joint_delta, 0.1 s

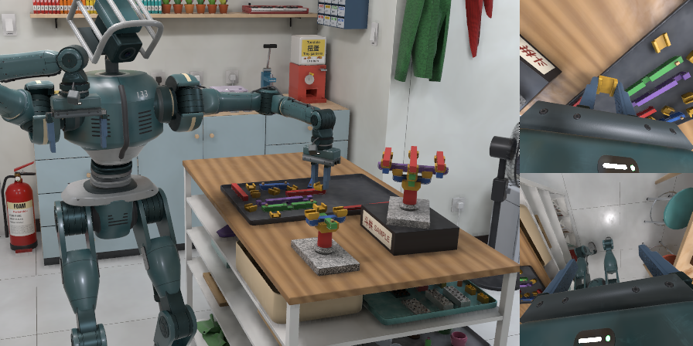R joints 128 45 -99 110 -59 98 -115, 378 -175 1143, 0 0 -100, 0 -100 0, 110. L joints 109 105 -110 100 85 -89 -67, 291 575 921, 0 0 -100, -89 -45 0, 30. Torso joints 386. Base. Camera 1958 -463 1551, -86 42 -29, 44 90 2

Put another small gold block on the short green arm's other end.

L497428506502526498659495 B500500500
